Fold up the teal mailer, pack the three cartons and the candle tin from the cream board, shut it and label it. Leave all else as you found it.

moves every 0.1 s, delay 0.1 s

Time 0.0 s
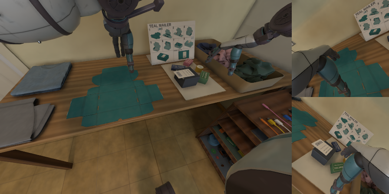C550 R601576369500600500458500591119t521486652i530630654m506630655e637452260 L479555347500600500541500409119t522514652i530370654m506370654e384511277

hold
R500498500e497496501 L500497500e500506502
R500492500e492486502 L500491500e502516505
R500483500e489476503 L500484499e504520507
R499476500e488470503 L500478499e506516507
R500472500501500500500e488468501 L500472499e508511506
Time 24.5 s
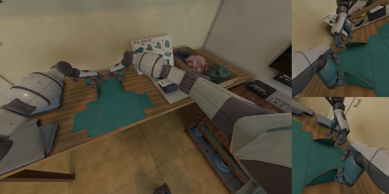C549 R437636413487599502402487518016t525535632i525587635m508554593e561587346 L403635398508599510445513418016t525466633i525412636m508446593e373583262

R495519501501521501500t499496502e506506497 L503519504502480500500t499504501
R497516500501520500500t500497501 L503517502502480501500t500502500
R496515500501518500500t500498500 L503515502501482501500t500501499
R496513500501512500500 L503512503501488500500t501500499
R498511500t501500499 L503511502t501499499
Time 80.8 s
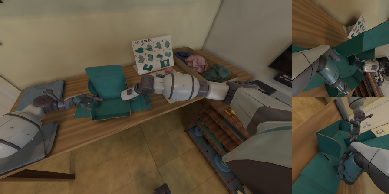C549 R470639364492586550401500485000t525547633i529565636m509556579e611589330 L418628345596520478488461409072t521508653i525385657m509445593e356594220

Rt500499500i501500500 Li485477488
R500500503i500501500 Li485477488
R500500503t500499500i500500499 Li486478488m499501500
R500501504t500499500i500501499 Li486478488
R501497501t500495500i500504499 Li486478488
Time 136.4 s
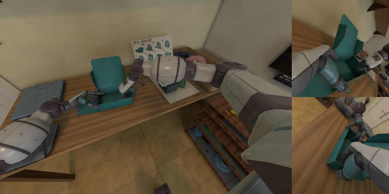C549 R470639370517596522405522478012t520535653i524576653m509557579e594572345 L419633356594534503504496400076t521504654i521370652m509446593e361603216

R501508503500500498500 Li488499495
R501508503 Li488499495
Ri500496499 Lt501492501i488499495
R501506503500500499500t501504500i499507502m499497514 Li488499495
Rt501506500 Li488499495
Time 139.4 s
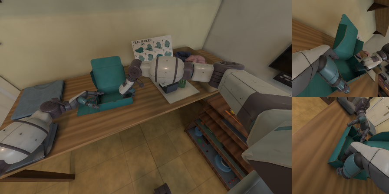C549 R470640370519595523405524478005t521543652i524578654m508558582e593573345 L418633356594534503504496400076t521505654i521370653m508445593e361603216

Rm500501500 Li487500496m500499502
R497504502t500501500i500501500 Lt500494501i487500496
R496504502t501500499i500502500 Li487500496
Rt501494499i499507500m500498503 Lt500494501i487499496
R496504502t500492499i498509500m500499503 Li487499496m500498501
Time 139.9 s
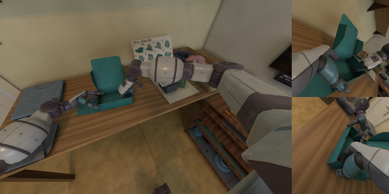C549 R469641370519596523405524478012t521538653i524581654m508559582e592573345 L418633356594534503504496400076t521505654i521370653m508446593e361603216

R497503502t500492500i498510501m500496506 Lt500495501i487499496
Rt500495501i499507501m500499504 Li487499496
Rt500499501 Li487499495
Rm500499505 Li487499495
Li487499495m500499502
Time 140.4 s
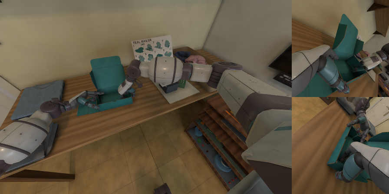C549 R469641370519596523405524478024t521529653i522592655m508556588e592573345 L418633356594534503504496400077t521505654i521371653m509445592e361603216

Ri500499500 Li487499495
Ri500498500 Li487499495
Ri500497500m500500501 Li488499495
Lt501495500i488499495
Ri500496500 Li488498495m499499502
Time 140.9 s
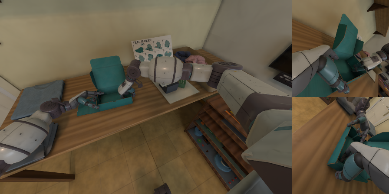C549 R469641370519596523405524478022t521531653i522592655m508555592e592573345 L418632356594534503504497400077t521505654i520371653m509446593e361603216

Ri500496499 Li488498495
R499503502500500498500t500503500i500498500 Lt500496501i488498495
R498503501501501496500t500505500 Lt500495501i488499495
R497502501501501494500 Lt500494501i488499495
R497502501501501493500t500504500 Lt501493501i488499495
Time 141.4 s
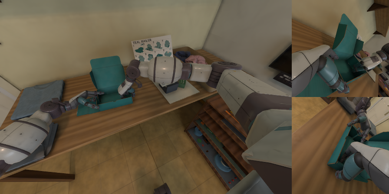C549 R469641370522595524406527479018t521534653i522591655m509554593e589573346 L419633356594534503504497400076t521505653i521370653m508446593e361603216

R497502502502501492500t500502499i501494499 Lt501493502i488499496
R498503502502502492500t501514496i502483496m500500497 Lt501493502i488499496
R498503502502501493500t502525492i504472493m500499496 Lt501492502i488499496m500498502
Rt503529490i504473492 Li488499495
R498503501t503527491i503481494m500500496 Li488499495
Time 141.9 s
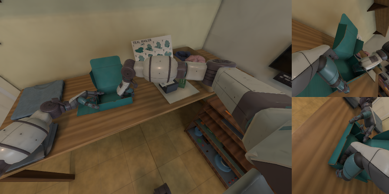C549 R469641370532591526409537482008t521538652i523579653m509554590e585572347 L418633356594534503504496400076t522505654i521370653m508446593e361603216

R499503501t503527491i503482494m500500496 Li488499495
R499503502m500500496 Li488499495
R499503502t503525491m500500496 Li488499495
Rt503523491m500500496 Li488499495m500499501
R498503502499500500500i503481493m500500496 Lt500493501i488499496
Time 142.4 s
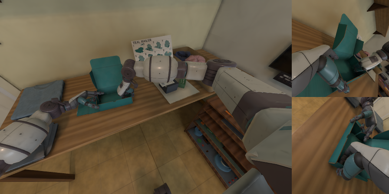C549 R470641370532591526409537481003t522543651i524578653m509554584e585571347 L418633356594534503504496400076t521504654i521370652m509445593e360603216

R499503502499500501500e503498500 Li488499496
R499503502499500502500m500501497e505498499 Li488499496
R499503502499500503500 Li488499496
R499503502499499504500t504519493i503483494m500502498 Li488499496
R499503502499499504500t504522492i503480493 Li489499496
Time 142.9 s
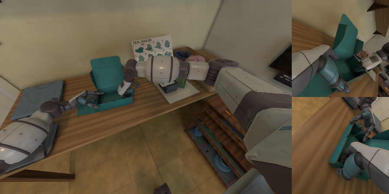C549 R470641370528593525408533481002t521544651i524578653m509555579e588571347 L418633356594534503504496400076t521504654i521370652m509446593e361603216

R499502502498499504500 Lt501494501i489499496
R499502502498499504500t504524492i504478493 Li489499496
R499502503498499505500t504525491 Li489499496
R500502503 Li488499496
R500503503499500502500 Li488499496
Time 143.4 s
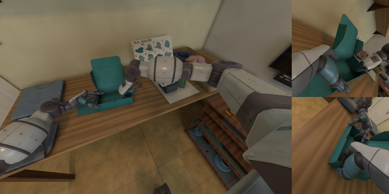C549 R470641370521595524406526478003t522543652i524576653m509557579e592572345 L418633356594534503504496400076t521505654i521370653m509446593e361603216

Li488499496
Li488499496
Li489499496
Rt504521493i502484495m500499500 Li489499495
R498503502500501496500t501508498i500494498 Li489499495m499499501
R496503501502502490500t500499500i500500499m500500501 Li489499495
R495503501503503485500t500500499i501499500m500501500 Li489499495
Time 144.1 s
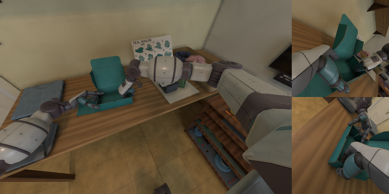C549 R470641370524594524407529479004t522542652i524577654m509557579e591572345 L418633356594534503504496400076t521505654i521370653m508446593e360603216

R494502501504503484500t500501500m500501500 Li488499495
R494501501504503483500t500502500i499503501m500497513 Lt500493501i488499495
R494502501504503484500t500510498i499498499m500496511e464490510 Li488499495
R494502501503502488500t501519495i500490497m500498505 Li488499495
R495502501502501493500t503530491i503479494m500500496 Li488499495m500499501
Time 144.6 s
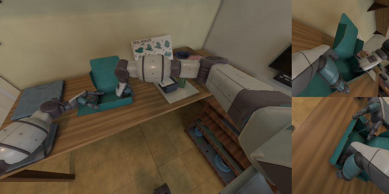C549 R470640370546584528415551486012t521534653i524580654m509554589e577569350 L418633356594534503504496400076t521505653i521370653m508446593e360603216

Rt504535489i504475492m500500496 Li488499496
Rt504532489m500500496 Lt501492502i488499496
Ri504476491m500500496 Li488499496
Rt503527491i504475491 Li488499496
Rm500500496 Li488499495
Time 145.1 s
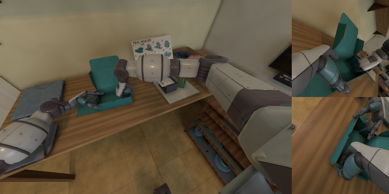C549 R470640371546584528415551486004t522542651i523578654m509554582e576568350 L418633356594534503505496400077t521505654i521370653m508446593e360603216

Li488499495
Li488499495
Rm500501499 Li488499495
R494505501 Li488499495
R494505501501501497500 Lt502493501i488499495
R495504501500500499500 Li488499495
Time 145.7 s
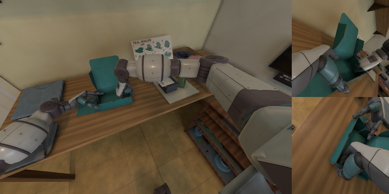C549 R470640371546584528415551485004t522542651i523578654m509555579e576568350 L418633356594534503504496400077t521505654i521370653m508445593e360603216

R496503501500500501500 Li488499495
R497503501500500502500 Li488499495m500499500
R497503501499499503500 Li488499495
R497503502499499503500 Li488499495
R498502502499499504500 Li488499495
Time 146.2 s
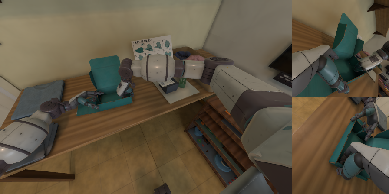C549 R470640370537589526411542483000t522545651i524576654m509555579e582570349 L418633356594534503505496400077t521505654i521370652m508445593e361603216

R498502502499499504500 Li488499496m500500501
Li488499496
R498502502500500500500 Li488499496
Li488499496
Lt502492502i488499496
Li488499496
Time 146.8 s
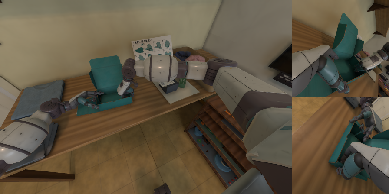C549 R470640371532591526409537481000t522545651i524575653m509556579e586571347 L418633356594534503505497400077t521505654i521370652m508446593e361603216

Li489499496
Li489499496
R499502501499500503500 Li488499496
R500501502497499509500 Li488499495
R501500502495497514500 Lt501492501i488499496
R502499503495497516500t503525490i503482492 Li488499496
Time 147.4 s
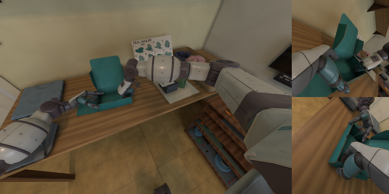C549 R470640370522595523406527478001t522544652i524572653m509557580e591572345 L418633356594534503504497400077t522505654i521370653m509446593e361603216

R503499503495497517500 Lt501493501i488499496
R504498503495498518500t504528489i503486495m500498499e531505486 Li489499496
R505498503495498518500t504529488i502488495 Li489499495
R506497504495498518500i502490496m500498500 Li489499495
R507499504495498518500t504532487 Li488499495
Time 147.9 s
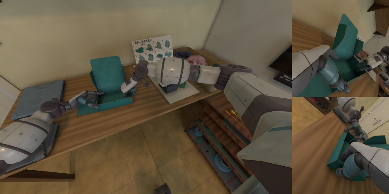C549 R470639370497598517404502472002t522541653i525568651m509559579e603575340 L419633356594534503505497400076t522505654i521371653m509446593e361603216

R505500504496499515500t504533487i502487495m500497500 Li488498495
R503501504496499512500i502484494 Li489498495
R502502503496499511500t503530488 Li489499495
R502502503497499509500 Lt501493501i489499495
R501502503498500506500 Li489499496
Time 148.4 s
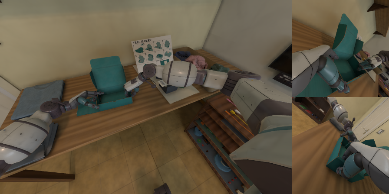C549 R471638370479597512406483470000t522544652i525570652m509558579e609579335 L418633356594534503505497400076t522505654i521370652m508446593e361603216

Ri503483493 Li489499496
Lt501492502i489499496
Li489499496
R500503503 Li489499496
R500505503498499504500 Li489499495
R501507503497499508500 Lt500492501i489499496
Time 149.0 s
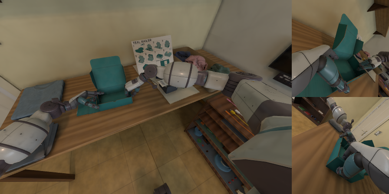C549 R471638371476596512407481470000t522544653i525570653m509558579e610580334 L418633356594534503505497400076t522505654i521370653m508446593e361603216

R501511503 Li489499496
R500516503e503506496 Lt500493501i489499496
R500520503 Li489499496
R500524502498500499500t502528489i503481492 Lt500494501i489499496
R499526502499501495500 Li489499496
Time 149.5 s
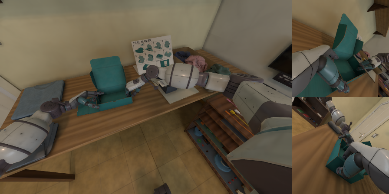C549 R471638371471595511408475469000t523544652i525569652m509559579e611581334 L418633357594534503505496400076t521504654i521370652m509445594e361603217

R498528502500502491500 Li489500496
R497529501501502489500 Li489500496
R497529501500502489500 Lt501495501m500501499
R497529501500501490500 Li489501497
R498529501500501492500 Li489501497
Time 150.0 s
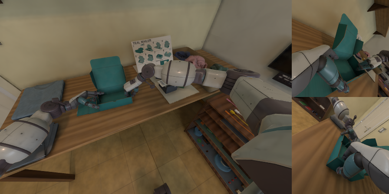C549 R470639372486598515405490472000t523545652i525568652m509557575e607578338 L418633357594534503505496400076t521504654i521369652m509445594e361603218

R498529501500501494500 Lt501496501i490501497
Li490501497m500501499
Li490501497
Li490501497
Li490500497m500500499
Rt501516495i502491496m500500502 Li490500496
Rt500501500i500499500m500500501 Lt501496500i490500496
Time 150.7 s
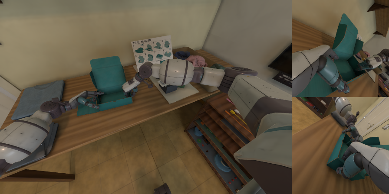C549 R470639372491598517404496473000t522545652i525568652m509556574e605576339 L418633357594534503505496400076t521505654i521370652m509446593e360603218

Rt500499500i500501500 Li490500496
Lt501497500i490500496
Rt501503499i500502500m500500502 Li490500497m499500499
Rt501503499m500500502 Li490500497
Rt501499499i499506501m500500504 Lt500496501i489500496
